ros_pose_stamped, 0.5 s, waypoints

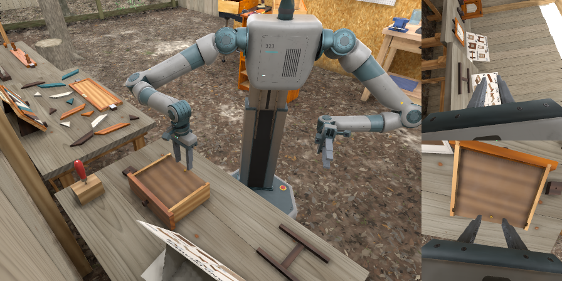R 432 -398 129, 0 0 -100, -62 -79 1, 60. L 478 168 214, 98 -22 0, 0 0 100, 30. Base. Camera 1260 -222 911, -78 -6 -62, -7 100 0
right_pose: {position: {x: 0.4315, y: -0.3982, z: 0.1288}, orientation: {x: 0.945, y: -0.328, z: -0.002, w: 0.003}}
right_gripper: {position: 0.0600}
left_pose: {position: {x: 0.4779, y: 0.1677, z: 0.2144}, orientation: {x: 0.550, y: 0.443, z: 0.442, w: 0.554}}
left_gripper: {position: 0.0297}
base: {forward: 0.0000, left: 0.0000, turn_left: 0.000}

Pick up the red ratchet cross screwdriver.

right_pose: {position: {x: 0.4315, y: -0.3980, z: 0.1355}, orientation: {x: 0.986, y: 0.166, z: -0.002, w: -0.001}}
left_pose: {position: {x: 0.4777, y: 0.1677, z: 0.2144}, orientation: {x: 0.550, y: 0.442, z: 0.442, w: 0.554}}
base: {forward: 0.0002, left: 0.0000, turn_left: 0.000}
